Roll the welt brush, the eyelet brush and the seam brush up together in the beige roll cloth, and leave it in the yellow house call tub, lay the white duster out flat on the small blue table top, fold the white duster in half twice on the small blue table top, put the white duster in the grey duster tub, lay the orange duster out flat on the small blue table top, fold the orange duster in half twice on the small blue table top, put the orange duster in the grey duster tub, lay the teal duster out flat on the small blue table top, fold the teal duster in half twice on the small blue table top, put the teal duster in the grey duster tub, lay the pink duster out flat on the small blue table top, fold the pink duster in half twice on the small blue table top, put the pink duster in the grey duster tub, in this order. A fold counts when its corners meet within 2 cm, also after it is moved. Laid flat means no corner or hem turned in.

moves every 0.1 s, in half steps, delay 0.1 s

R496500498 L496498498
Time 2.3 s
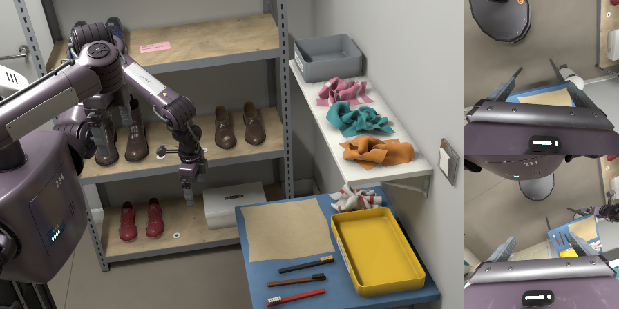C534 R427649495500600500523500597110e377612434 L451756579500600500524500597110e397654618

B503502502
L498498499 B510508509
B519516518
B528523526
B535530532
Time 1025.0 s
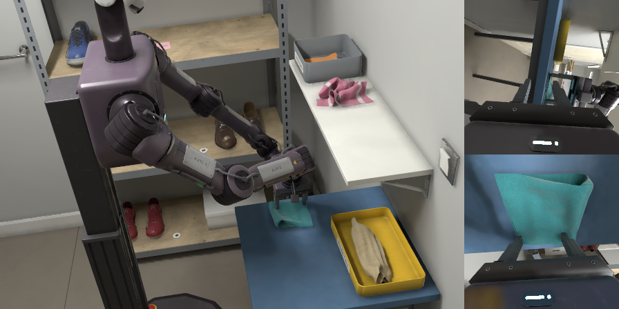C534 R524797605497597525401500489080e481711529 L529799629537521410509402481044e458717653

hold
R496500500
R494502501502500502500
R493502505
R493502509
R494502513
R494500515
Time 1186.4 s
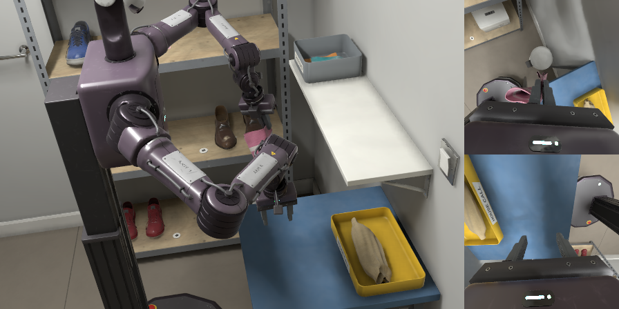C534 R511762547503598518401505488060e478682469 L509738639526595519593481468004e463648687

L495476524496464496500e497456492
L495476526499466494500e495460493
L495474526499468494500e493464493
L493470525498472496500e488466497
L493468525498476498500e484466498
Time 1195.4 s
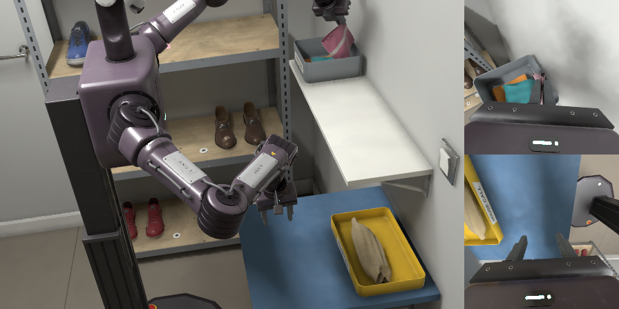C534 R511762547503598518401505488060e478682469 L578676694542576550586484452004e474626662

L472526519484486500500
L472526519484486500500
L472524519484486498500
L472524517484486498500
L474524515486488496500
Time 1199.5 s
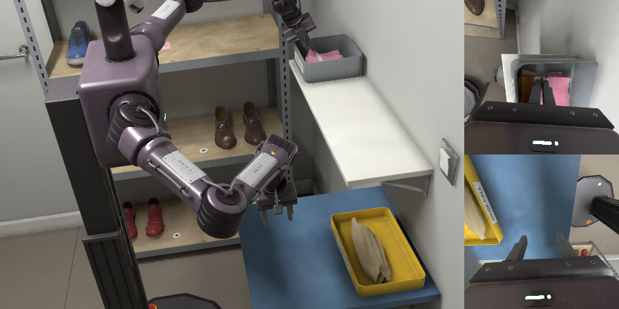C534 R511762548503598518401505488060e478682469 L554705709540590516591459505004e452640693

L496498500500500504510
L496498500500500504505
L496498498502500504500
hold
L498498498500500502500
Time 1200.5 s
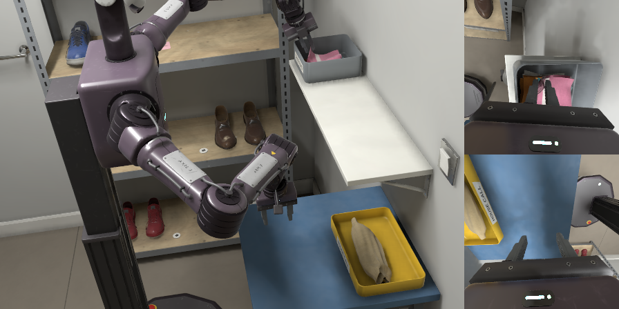C534 R511762547503598518401505488060e478682469 L553705710534593516594465505013e456638690

L492488499
L492486497500500504500
L490484499499500506500
L490482499501500506500
L490482497502500504500
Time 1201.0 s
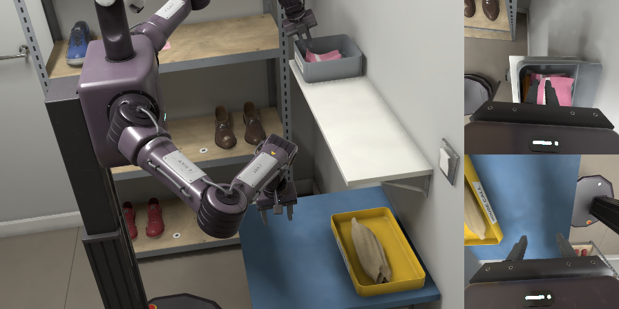C534 R511762548503598518401505488060e478682469 L552702710529594515595470505013e458636688

L493478495502500504500
L493472493502502504500
L493468491502502504500
L491466491504502504500
L493464489504502504500
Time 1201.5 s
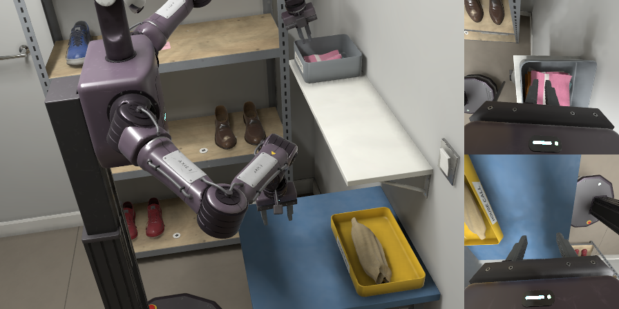C534 R511762548503598518401505488060e478682469 L551694709525595517596474503013e460632684

L493468489
L493476491502502502500
L495484493
L496490496
L496496498
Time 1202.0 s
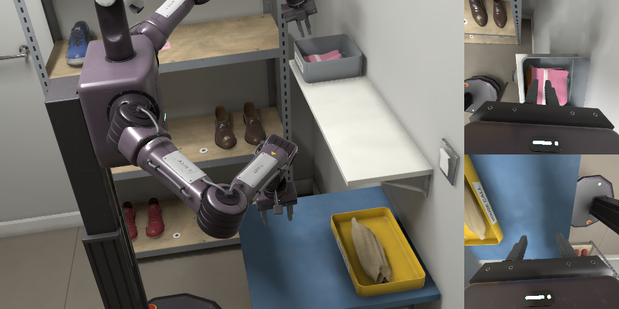C534 R511762547503598518401505488060e478682469 L550689707524596518597476501013e461629682

hold
hold
L490496499500500500507
L480494498500500500513
L470490498
L460488499498500500519e472488515
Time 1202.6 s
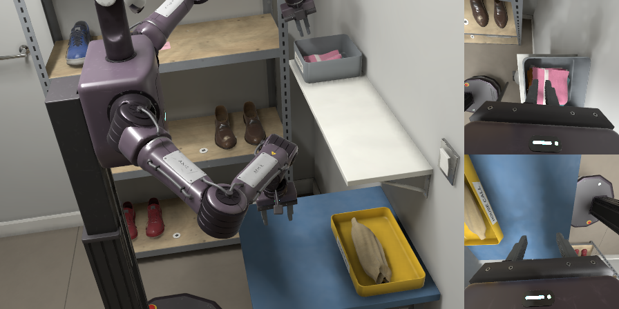C534 R511762547503598518401505488060e478682469 L548688707524596518597476501019e458629685

L454486499
L450484498498500502506
L454484499498502502500e468490514
L460486499498502500507e469486510
L468490498498500500500e477490507
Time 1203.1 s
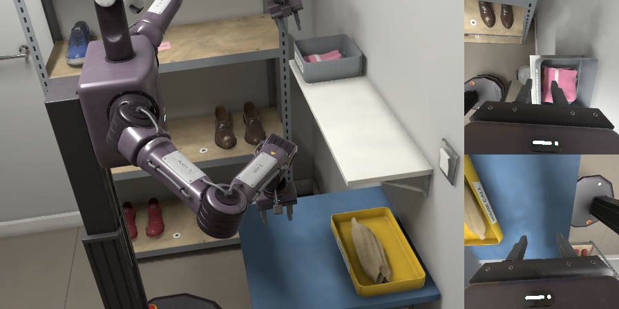C534 R511762548503598518401505488060e478682469 L536684707524596515597476501044e446626691

L476494497e490494503
L488496497
hold
hold
L491500491500500500503
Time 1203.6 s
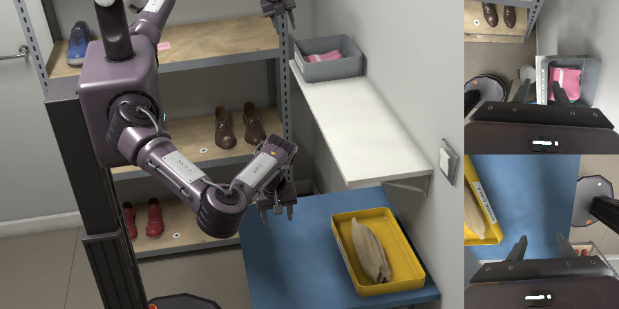C534 R511762548503598518401505488060e478682469 L533684707524596515597476501045e443625692

L482502480498500502507
L472506466e485496504
L461510455496502502510e475494507
L452512442496502504500e471496509
L447514435496500504504e471498509
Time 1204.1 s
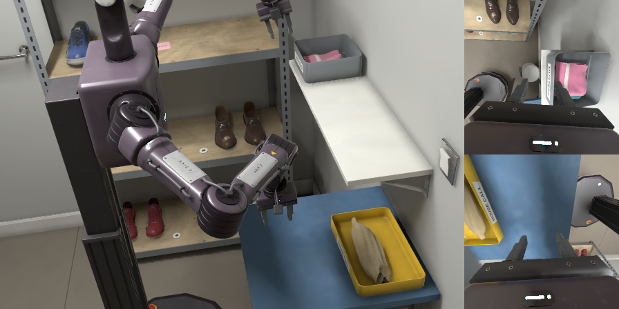C534 R511762548503598518401505488060e478682469 L526686699522597512597478501055e436625694

L446516431494500503500e471500509
L444518429494502503503e473500509
L444518431493502505500e477500507
L445518433493502505504e481502506
L451516440e485504504
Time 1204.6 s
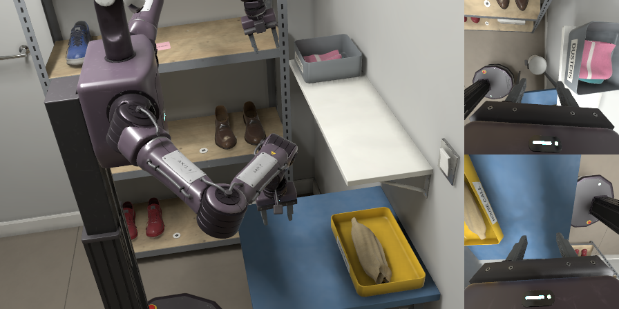C534 R511762547503598518401505488060e478682469 L511691680519598507598481501066e427626697

L459512451496500502504e490504503
L470506464496500502500
L481504476496500502500
L489502489
hold
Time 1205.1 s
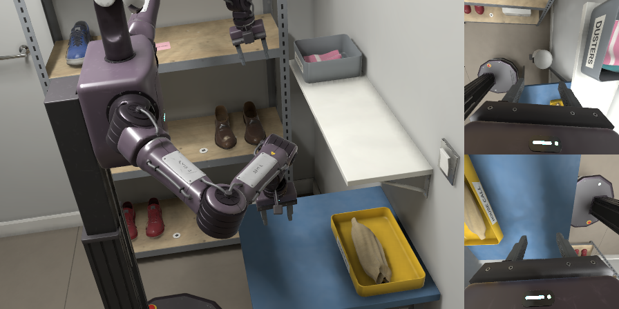C534 R511762547503598518401505488060e478682469 L503694670518598504598482502070e425627699

L498498500
hold
hold
hold
hold
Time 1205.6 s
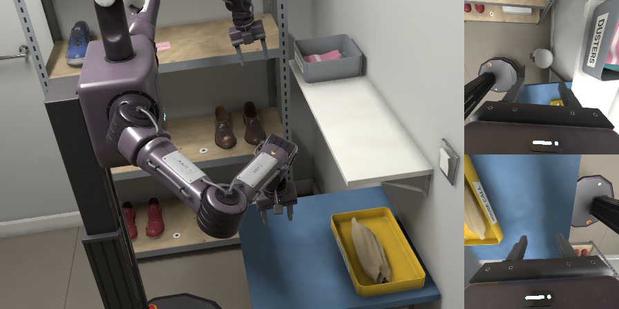C534 R511762547503598518401505488060e478682469 L503694670517598503598482502070e425627699

hold
hold
hold
hold
hold
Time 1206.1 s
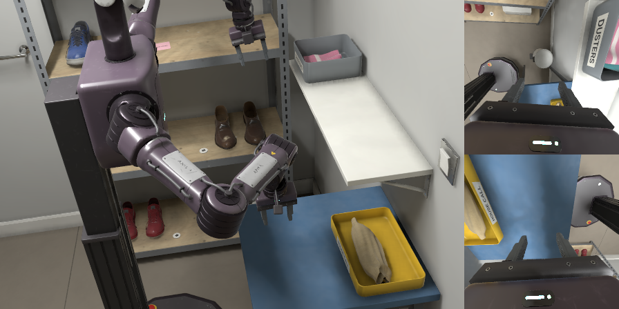C534 R511762547503598518401505488060e478682469 L503694670517598503598482502070e425627699

done
